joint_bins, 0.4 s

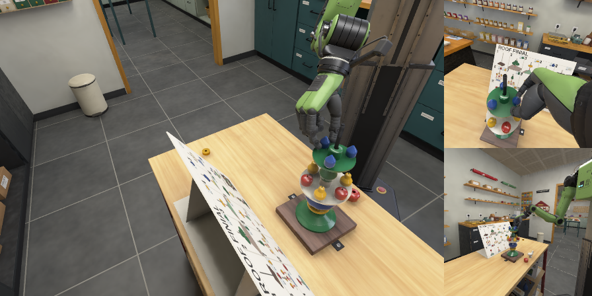R joints 4 13 114 -77 58, 525 -232 1034, 28 31 -91, 70 -71 -2, 12, tips 15 27 124, 15 66 125, 7 43 74, -10 40 66. Torso joints 890. Camera 975 -286 1403, -68 -28 -67, -31 95 -8

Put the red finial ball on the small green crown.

130 129 125 128 129 34 128 128 128 128 128 128 128 128 128 128 128 128 128
